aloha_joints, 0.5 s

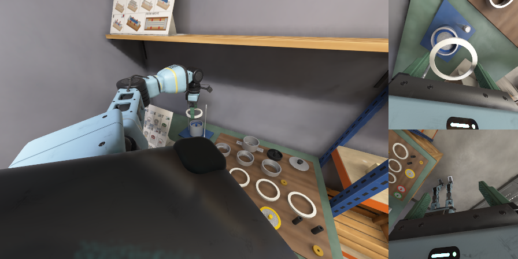R joints 147 43 -101 90 121 -109 49, 432 -259 483, 0 -1 -100, 0 -100 1, 110. L joints 115 84 -101 71 91 -91 -49, 378 682 208, 0 -1 -100, -57 -82 1, 98. Torso joints 492. Base. Head 64 38. Camera 85 78 598, 34 71 -62, 90 -44 0
[2.011, 1.473, -1.761, 1.233, 1.590, -1.589, -0.854, 0.90, 2.557, 0.749, -1.763, 1.566, 2.114, -1.895, 0.850, 1.00, 0.492, 0.000, 0.000, 0.000, 1.118, 0.664]

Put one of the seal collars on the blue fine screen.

[1.925, 1.339, -1.931, 1.006, 1.728, -1.377, -0.964, 0.83, 2.557, 0.751, -1.763, 1.569, 2.115, -1.895, 0.851, 1.00, 0.492, 0.000, 0.000, 0.000, 1.116, 0.664]
